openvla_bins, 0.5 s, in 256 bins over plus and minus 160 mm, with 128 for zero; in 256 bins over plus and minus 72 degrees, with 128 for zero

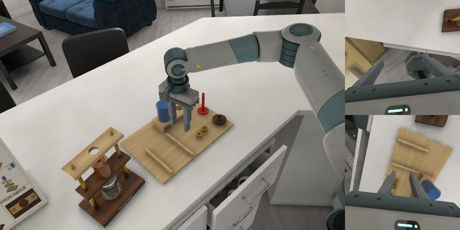R 29 34 948, 6 71 70, -81 -37 46, 46. L -333 353 464, 7 71 70, 54 -62 58, 128. Base. Camera 829, -7 -71 -70

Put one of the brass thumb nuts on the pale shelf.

172 140 183 128 128 128 92 128 128 128 128 128 128 255 128 128 128
